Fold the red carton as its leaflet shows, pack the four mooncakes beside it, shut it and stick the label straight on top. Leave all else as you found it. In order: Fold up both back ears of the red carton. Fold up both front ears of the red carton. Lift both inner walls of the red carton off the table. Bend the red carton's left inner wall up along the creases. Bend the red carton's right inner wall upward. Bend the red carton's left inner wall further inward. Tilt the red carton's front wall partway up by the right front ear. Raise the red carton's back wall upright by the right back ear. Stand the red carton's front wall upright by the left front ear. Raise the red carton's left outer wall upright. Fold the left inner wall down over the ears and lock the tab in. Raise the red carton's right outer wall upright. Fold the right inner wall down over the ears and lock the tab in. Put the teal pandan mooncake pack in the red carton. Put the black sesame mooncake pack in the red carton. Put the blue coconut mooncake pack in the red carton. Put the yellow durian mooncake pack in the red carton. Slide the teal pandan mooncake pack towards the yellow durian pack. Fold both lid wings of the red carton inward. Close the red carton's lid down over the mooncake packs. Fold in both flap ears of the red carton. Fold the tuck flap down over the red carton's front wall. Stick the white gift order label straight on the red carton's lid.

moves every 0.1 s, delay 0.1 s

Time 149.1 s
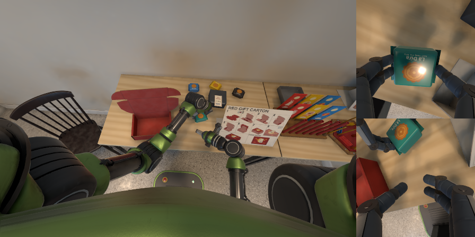C564 R535690319484585550589535470027t500478646i512521647m488521647e550645199 L533699354498600509597500523066t500540645i512457647m488457647e467648277

L447482475
L448482474
L448482474
L457485479
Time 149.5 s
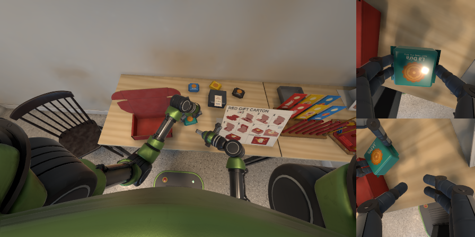C564 R535690319484585550589535470027t500478646i512521647m488521647e550645199 L516693345498600509597500523066t500540645i512457647m488457647e455653266

L474490487
hold
L498499499
L500500500
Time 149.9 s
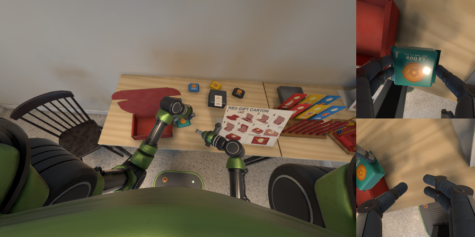C564 R535690319484585550589534470027t500478646i512521647m488521647e550645200 L507689341498600509597500523066t500540645i512457647m488457647e450655259

hold
hold
hold
R500495499e500495500 L500495499e500495500
R500487499e500488500 L500487499e500488500
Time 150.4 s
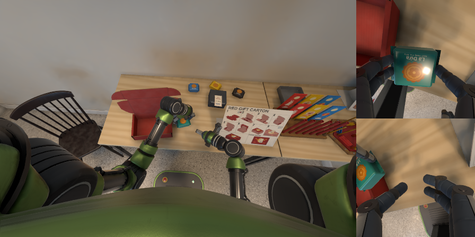C564 R535690319484585550589534470027t500478646i512521647m488521647e550645200 L507690341498600509597500523066t500540645i512457647m488457647e450655259

R500477499e500480500 L500477499e500480500
R499470499e500476500 L500470499e500475501
R499468499e500474500 L500467499e501474501
R499470499e500474500 L499469499e500474501
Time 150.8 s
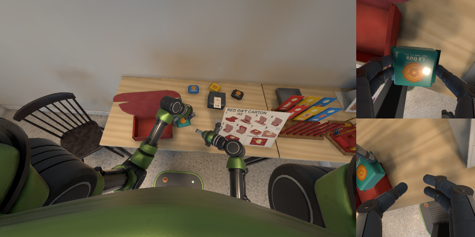C564 R535688319484585550589534469027t500478646i512521647m488521647e550646200 L507689341498600509597500523066t500540645i512457647m488457647e450656259

R500473499e500474500 L499472499e500474500
R500474499e500474500 L499474499e500474500
R500476499e500474500 L500476499e500474499
R500481499e500474500 L500481499e499474498
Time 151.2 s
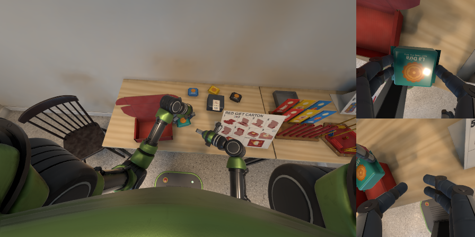C564 R535688319484585550589534470027t500478646i512521647m488521647e550646200 L507688341498600509597500523066t500540645i512457647m488457647e450656259

R500489499 L500489499
hold
hold
hold
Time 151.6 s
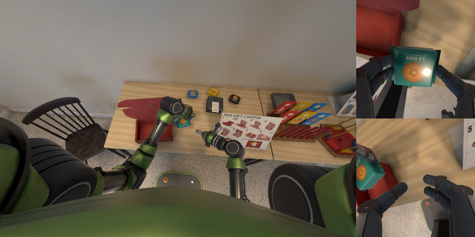C564 R535690319484585550589534470027t500478646i512521647m488521647e550645200 L507690341498600509597500523066t500540645i512457647m488457647e450655259

hold
R499499499 L496500499
L480506497501501500500
L461514494501502501500
L446520492501503502500
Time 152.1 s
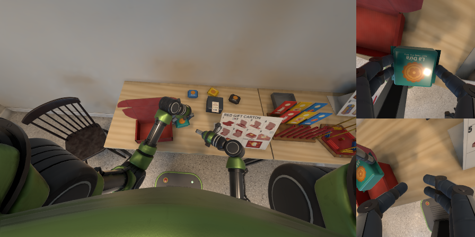C564 R535690319484585550589534469027t500478646i512521647m488521647e550645200 L503691341498600509597500523066t500540645i512457647m488457647e449655258

L440521492502504502500
L439522492502504502500
L440522492502504503500
L441522492502504503500
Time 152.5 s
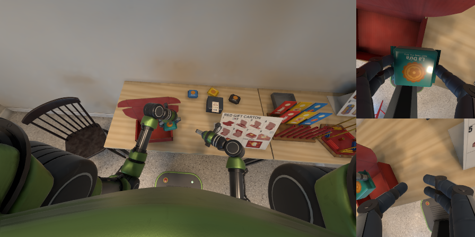C564 R535690319484585550589534470027t500478646i512521647m488521647e551645200 L484699339496599511598502518066t500540645i512457647m488457647e445655249

L441522492502504503500
L441522492501504503500
L441522493501504503500
L441522492501504503500
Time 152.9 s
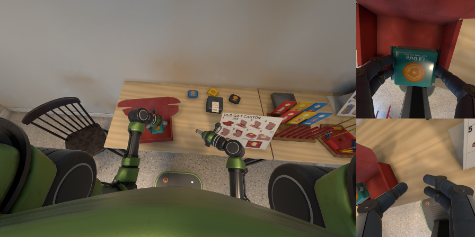C564 R535690319484585550589534470027t500478646i512521647m488521647e550645200 L463706336494599513599504514066t500540645i512457647m488457647e444655241

L444521493502504503500
L461515495501503502500
L480507497
hold
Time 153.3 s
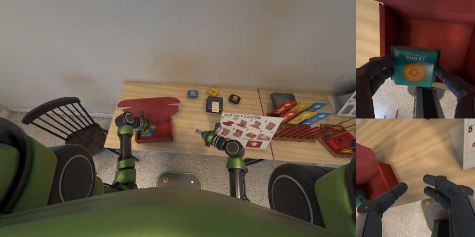C564 R535690319484585550589534470027t500478646i512521647m488521647e551645200 L446713334493599515599506509066t500540645i512457647m488457647e447655239

hold
hold
hold
hold
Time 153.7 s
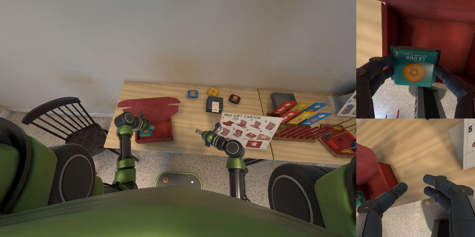C564 R535690319484585550589534470027t500478646i512521647m488521647e550645200 L445713334492599515599507509066t500540645i512457647m488457647e446655239

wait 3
L501513498
L502527496
L503538494
L503538494
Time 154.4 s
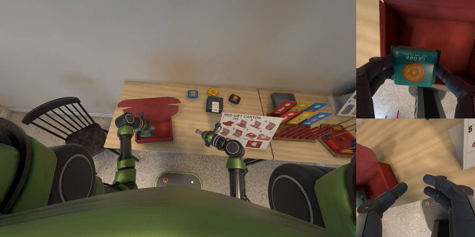C564 R535690319484585550589534470027t500478646i512521647m488521647e550645200 L446717334492599515599507509066t500540645i512457647m488457647e446655239

L502535495
L501531496
L501528497
L500524498
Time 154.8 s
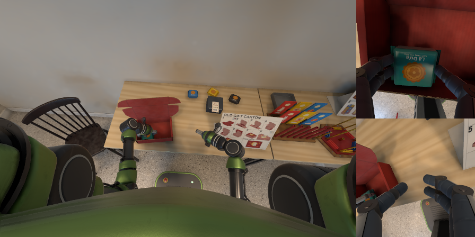C564 R535690319484585550589534470027t500478646i512521647m488521647e551645200 L447730332492599514599507509066t500540645i512457647m488457647e446655240

L500516498
L500508499
hold
hold
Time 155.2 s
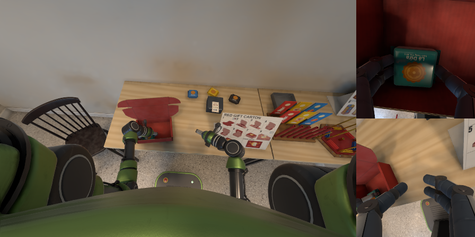C564 R535690319484585550589534470027t500478646i512521647m488521647e551645200 L447736332492599515599507509066t500540645i512457647m488457647e446655241

hold
Rt500492500i500508500m500508500 Lt500497500i500503500m500503500
Rt500484500i500517500m500517500 Lt500501500i500500499m500500501
Rt500476500i500524500m500524500 Lt500502500i500498500m500498500
Rt500473500i500528500m500528500 Lt500503500i500497500m500497500
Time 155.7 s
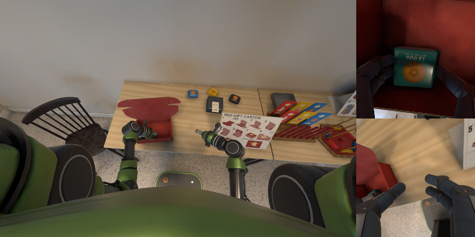C564 R535690319484585550589534470039t500471646i512527647m488527647e551645200 L447736332492599515599506509067t500540645i512456647m488456647e446655241

Rt500479500i500522500m500522500 Lt500504500i500496500m500496499
Lt500506500i500496500m500496500
Li500499500m500499500
hold
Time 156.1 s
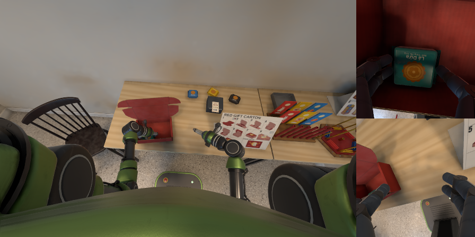C564 R535690319484585550589534470092t500445646i512554647m488554647e551645200 L447736332492599515599507509075t500545645i512453646m488453647e446655241

R507495507499501500500 L500493500
R520488522497504499500 L500480500
R532480535495506498500 L500469502
R539477540494507498500 L500463503
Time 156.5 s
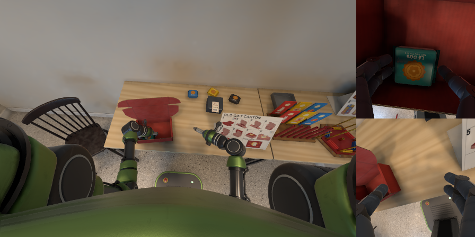C564 R537688321485586549588534468096t500443646i512556647m488556647e550647203 L447734332492599515599507509078t500547645i512452647m488453647e446655240

R542478534493507498500 L500462504
R545479523494507498500 L500462504
R547481509494507498500 L501464500499499499500
R550483494495507498500 L503468493496497498500
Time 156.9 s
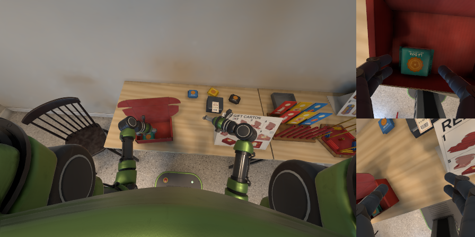C564 R551681333491589544586529459096t500443646i512556647m488556647e549653219 L447722333492599515599507509078t500548645i512452647m488453647e446655238

R552485481496507498500 L507474482492494495500
R553487473496507498500 L511481472488491493500
R553487469496507498500 L511488472488491493500
R554488468495507498500 L507494482492494495500
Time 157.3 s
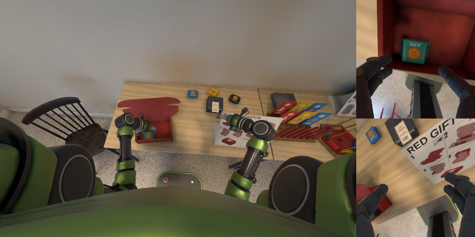C564 R569676329495592540583526450096t500443646i512556647m488556647e546654226 L449712329496600507599503515078t500548645i512452647m488453647e447655237

R554488468495506498500
R554488468495506498500
R545490473496505498500
R527494483
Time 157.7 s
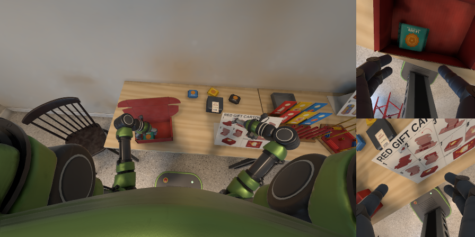C564 R588672318500594535579521443096t500443646i512556647m488556647e545654232 L450711324500600500598500520078t500548645i512452647m488453647e447654236

R511497492
hold
hold
hold
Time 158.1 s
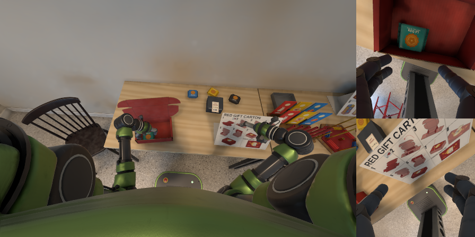C564 R595670314502594533578519440096t500443646i512556647m488556647e546655235 L450711324500600500598500520078t500548645i512452647m488453647e447654236

hold
B501500501
B505499509
B514497523
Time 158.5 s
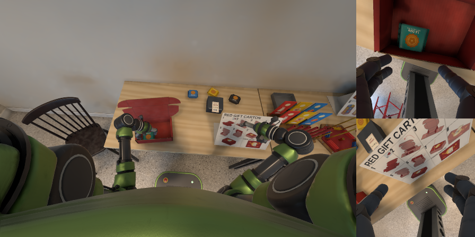C564 R595670314502594533578519440096t500443646i512556647m488556647e546655235 L450711325500600500598500520078t500548645i512452647m488453647e447654236

L500500500 B525495540
B535494555
B542494565
B546493572
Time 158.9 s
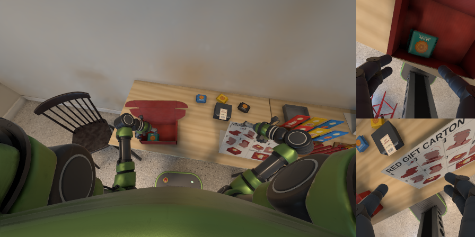C563 R595670315502594533578519440096t500443646i512556647m488556647e546655233 L450710325500600500598500520078t500548645i512452647m488453647e447655237

B546493573
B544494570
B539495562
B531495551
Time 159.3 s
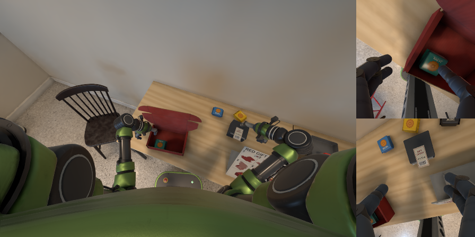C564 R594671314502595532578519440096t500443646i512556647m488556647e545655230 L450711324500600500598500520078t500548645i512452647m488453647e446654234

B521496536
B511498518
hold
hold
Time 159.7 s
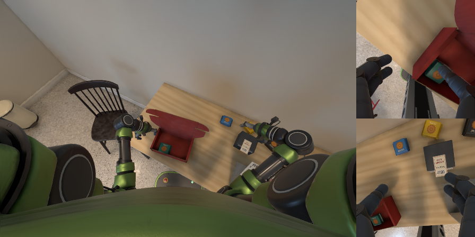C564 R594671313502595532578519440096t500443646i512556647m488556647e546655233 L450711323500600500598500520078t500548645i512452647m488453647e447654233

hold
hold
hold
hold
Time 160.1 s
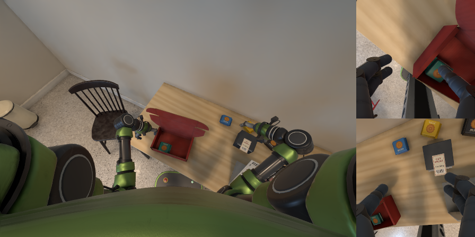C564 R595670315502594533578519440096t500443646i512556647m488556647e546655235 L451711325500600500598500520078t500548645i512452647m488453647e447654237

hold
hold
hold
R517512499499502500500
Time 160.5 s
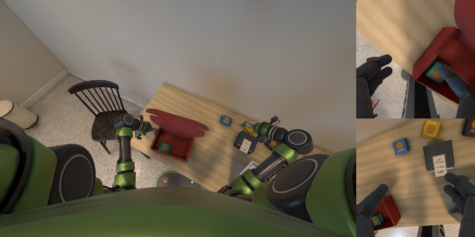C564 R595670314502594533578519440096t500443646i512556647m488556647e546655234 L450711324500600500598500520078t500548645i512452647m488453647e447654236

R534524501497504499500
R548535503496506499500 L500500500
R551537503496506498500
R551537502496506498500
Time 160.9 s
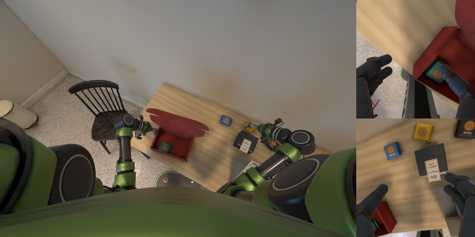C564 R606679315504595530575517436096t500443646i512556647m488556647e550655238 L451711324500600500598500520078t500548645i512452647m488453647e447654236

R551536502496506498500
R551536501495506498500
R550536501495506498500
R550536502495506498500
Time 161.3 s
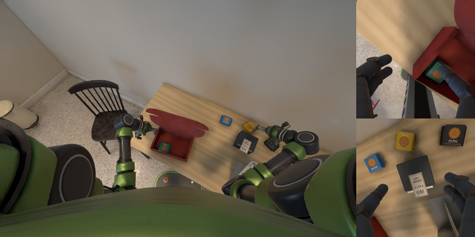C564 R623692316507597524571512430096t500443646i512556647m488556647e559655244 L450711324500600500598500520078t500548645i512452647m488453647e447654236

R550536502496506498500
R550536502496506498500
R550536501496506498500
R550536502496506498500
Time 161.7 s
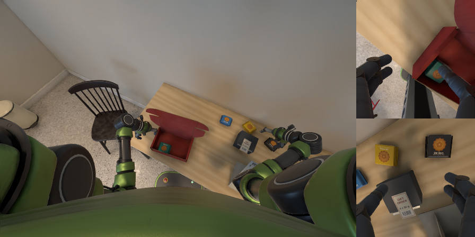C564 R641705317510598518566507425096t500443646i512556647m488556647e570654250 L450711324500600500598500520078t500548645i512452647m488453647e447654236

R550536502496506498500
R550536502496506498500
R547533501496506498500
R533523500497504498500
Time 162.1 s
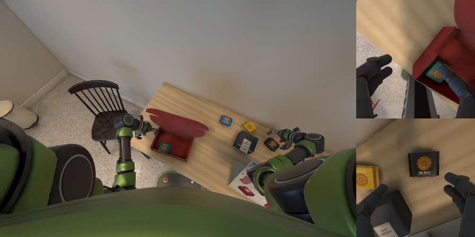C564 R659718317513598513560503420096t500443646i512556647m488556647e584649257 L450711324500600500598500520078t500548645i512452647m488453647e447654236

hold
R503502499
hold
hold
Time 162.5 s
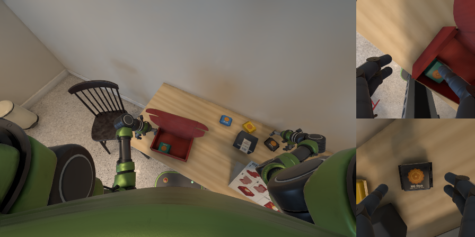C564 R665722317514598510558500419096t500443646i512556647m488556647e592645260 L450711324500600500598500520078t500548645i512452647m488453647e446654235

hold
hold
R499499501
hold
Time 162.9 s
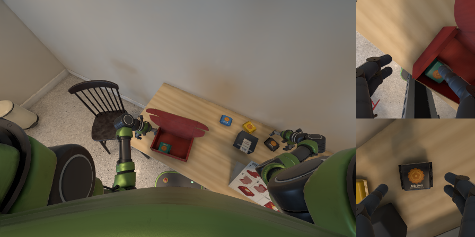C564 R665722317514598510558500419096t500443646i512556647m488556647e592645260 L450711324500600500598500520078t500548645i512452647m488453647e447654236

hold
hold
R500510499
R501522499
R501530500
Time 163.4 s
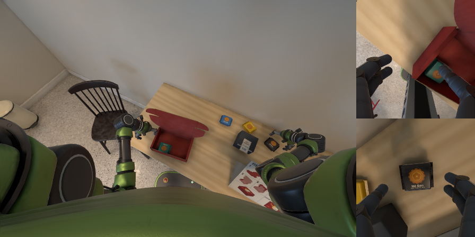C564 R665723318514598510558500419096t500443646i512556647m488556647e593645260 L450711324500600500598500520078t500548645i512452647m488453647e447654236

R500530500
R499527499
R498524498
R499515499
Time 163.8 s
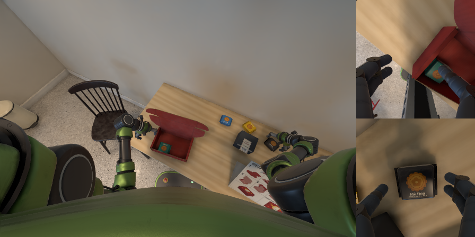C564 R665733318514598510558500419096t500443646i512556647m488556647e597642263 L450711324500600500598500520078t500548645i512452647m488453647e446654236

R499507499
hold
hold
hold
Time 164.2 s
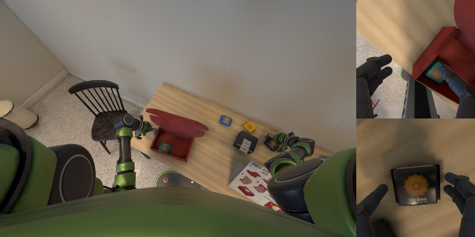C564 R665737318514598510558500419096t500443646i512556647m488556647e600641264 L450711324500600500598500520078t500548645i512452647m488453647e447654236

hold
Rt500503500i500497500m500497500
Ri500496500m500496500
Rt500503500
Rt500504500i500496500m500496500
Ri500496500m500496500
Rt500504500i500496500m500496500
Rt500504500i500496500m500496500
Ri500496500m500496500
Rt500504500i500496500m500496500
Rt500504500i500496500m500496500
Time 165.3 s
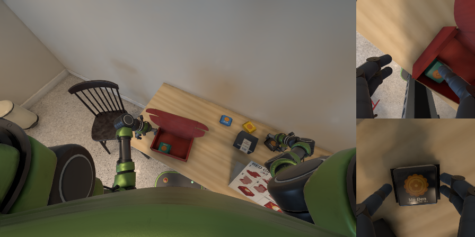C564 R665737318514598510558500419079t500451646i512547647m488547647e600641264 L450711324500600500598500520078t500548645i512452647m488453647e447654236

Ri500495500m500496500
Rt500504500i500495500m500496500
Rt500504500i500495500m500495500
Rt500504500i500495500m500495500
Rt500500499i500495500m500495500
Rt500502500i500499500m500499500
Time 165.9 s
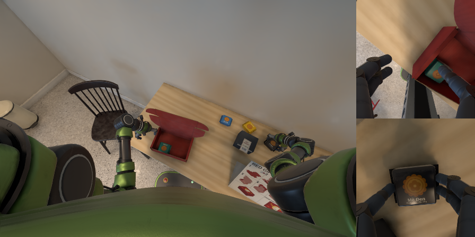C564 R665737318514598510558500419068t500456646i512541647m488542647e600641264 L450711324500600500598500520078t500548645i512452647m488453647e447654236

Rt500506499i500497499m500497499
Rt500509499m500497499
Ri500496499m500495499
Ri500494500m500493500
Rt500506500
hold
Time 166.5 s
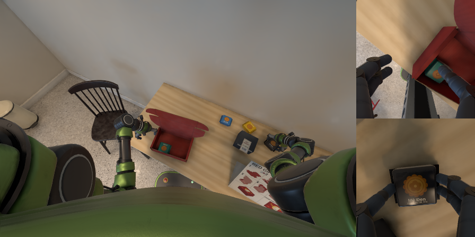C564 R665738318514598510558500419067t500458645i512541646m488542647e600641264 L450711324500600500598500520078t500548645i512452647m488453647e447654236

R499496499
R499486500
R497474500
R490464503501500500500
R479462506502500500500
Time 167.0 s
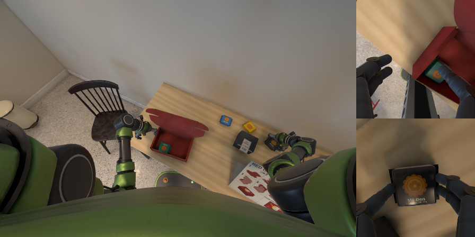C564 R665734318514598510558500419067t500457645i512540647m488542647e597642263 L450711324500600500598500520078t500548645i512452647m488453647e446654235

R466463512503500499500
R456465515504499498500
R449468516504498498500
R446471515504498499500
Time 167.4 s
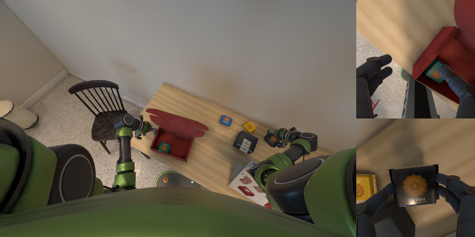C564 R656722322515598513559502419067t500457645i512540647m488542647e584649258 L450711324500600500598500520078t500548645i512452647m488453647e446654236

R444476512503498499500
R442482509503497499500
R439488504502496498500
R437494501501496498500
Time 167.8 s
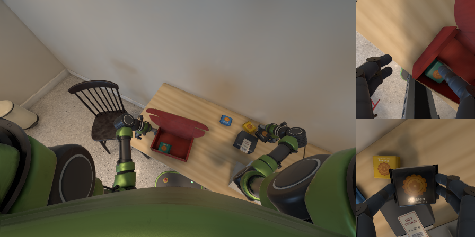C564 R637713326517597517561503421067t500457645i512540647m488542647e569654252 L450711324500600500598500520078t500548645i512452647m488453647e447654236

R435497498500496499500
R435499498500496499500
R435499497500496499500
R435500497500496498500
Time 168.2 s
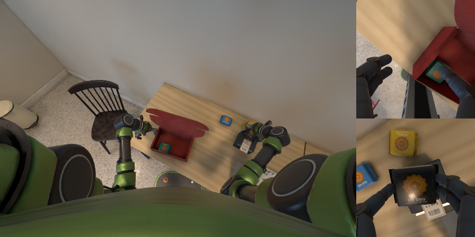C564 R616712327518597518564502424067t500457645i512540647m488542647e556655243 L450711324500600500598500520078t500548645i512452647m488453647e447654236

R436500496500496499500
R436500495500496499500
R437499491500496499500
R438498486501497499500
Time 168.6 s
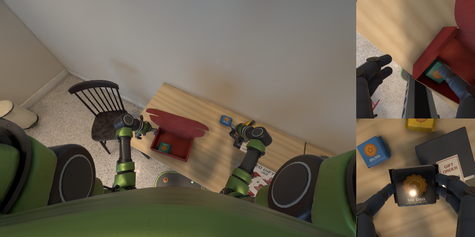C564 R594712326519596518568501427067t500457645i512540647m488541647e548654231 L450711324500600500598500520078t500548645i512452647m488453647e447654236

R442496478
R445495471502499499500
R448494463
R451494459501499499500
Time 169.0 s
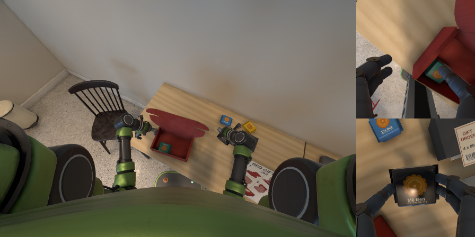C564 R573711320520596520570500428067t500457645i512540647m488541647e546651215 L451711324500600500598500520078t500548645i512452647m488453647e447654236

R453494459500497500500
R453495463500495499500
R451497473500493499500
R448499483500491498500
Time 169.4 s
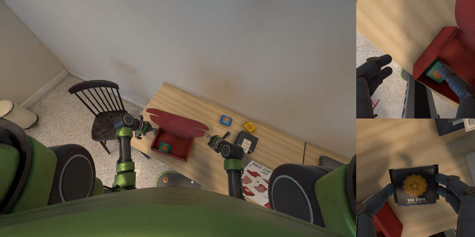C564 R557709307521596521572499430067t500457645i512540647m488541647e552644198 L451711325500600500598500520078t500548645i512452647m488453647e447654236

R445502496501489498500
R441504506501487498500
R439506513501485498500
R437506516501484497500
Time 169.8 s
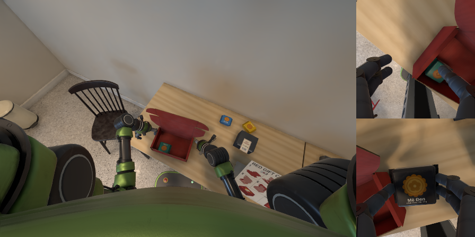C564 R538709304521595524579497439067t500457645i512540647m488541647e571644201 L450711325500600500598500520078t500548645i512452647m488453647e447654236

R437506516502484497500
R437505516502484497500
R437505516502485497500
R441505515501485497500
